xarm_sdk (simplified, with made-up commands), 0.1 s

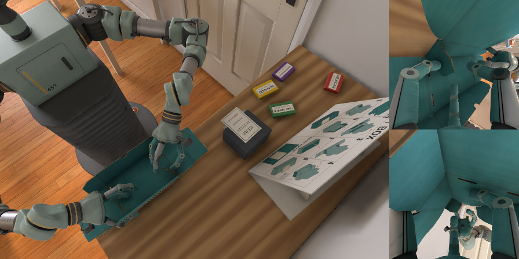R 593 -57 40, 23 77 -60, -92 37 11, 71, tips 0 -45 146, 35 20 145, -39 22 147. L 576 81 59, 39 -70 -59, 32 -50 80, 58, tips 0 36 146, 33 -19 147, -31 -18 147. Base. Camera 854 57 804, -37 23 -90, 65 76 -7
right.set_servo_cartesian([593.0, -57.4, 39.9, 169.3, 52.5, -120.5])
right.set_gripper_position(427)
right.move_thumb(0.0, -45.2, 146.2)
right.move_index(35.3, 20.3, 145.0)
right.move_middle(-39.1, 22.4, 147.1)
left.set_servo_cartesian([576.1, 80.5, 59.4, 126.4, 1.6, 30.2])
left.set_gripper_position(345)
left.move_thumb(0.0, 36.2, 146.3)
left.move_index(33.0, -19.0, 147.1)
left.move_middle(-31.5, -17.9, 146.6)
base.move(0.0, 0.0, 0.0)

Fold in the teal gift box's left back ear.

right.set_servo_cartesian([591.1, -58.2, 22.0, 171.0, 52.0, -118.7])
right.set_gripper_position(615)
right.move_thumb(0.0, -41.9, 145.9)
right.move_index(87.8, 25.4, 135.5)
right.move_middle(-39.3, 22.7, 147.1)
left.set_servo_cartesian([568.9, 123.2, 65.1, 125.3, 0.5, 17.7])
left.set_gripper_position(344)
left.move_thumb(0.0, 36.5, 146.4)
left.move_index(32.0, -18.0, 147.1)
left.move_middle(-31.5, -17.8, 146.7)
